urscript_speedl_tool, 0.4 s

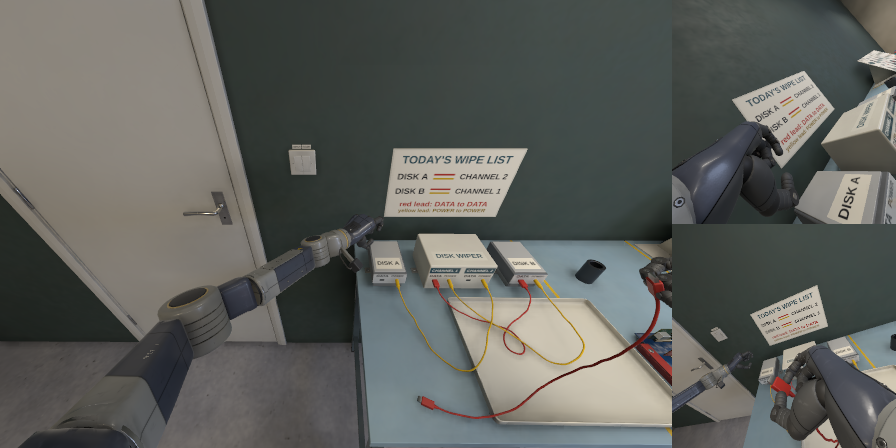R 442 292 224, -84 49 23, 28 1 96, 5, tips 19 32 106, 18 60 108, 7 45 62, -10 44 56, -22 42 51. L 126 510 606, 53 71 47, -53 71 -47, 15, tips 17 -25 106, 17 -69 107, 6 -43 75, -10 -40 66, -21 -39 60. Base. Head 0 37. Camera 685, 0 61 79, 100 0 0

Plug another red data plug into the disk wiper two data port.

speedl(in_tool([-0.185, 0.103, -0.004, -0.41, -0.43, 0.30]), a=5) # right
rq_move(255) # right
set_thumb([0.000, 0.000, 0.000]) # right
set_index([0.000, 0.000, 0.000]) # right
set_middle([0.000, 0.000, 0.000]) # right
set_ring([0.000, 0.000, 0.000]) # right
set_little([0.000, 0.000, 0.000]) # right
speedl(in_tool([0.000, 0.000, 0.000, 0.00, 0.00, 0.00]), a=5) # left
rq_move(213) # left
set_thumb([0.000, 0.000, 0.000]) # left
set_index([0.000, 0.000, 0.000]) # left
set_middle([0.000, 0.000, 0.000]) # left
set_ring([0.000, 0.000, 0.000]) # left
set_little([0.000, 0.000, 0.000]) # left
set_base([0.000, 0.000, 0.000])
set_head([0.00, 0.00])
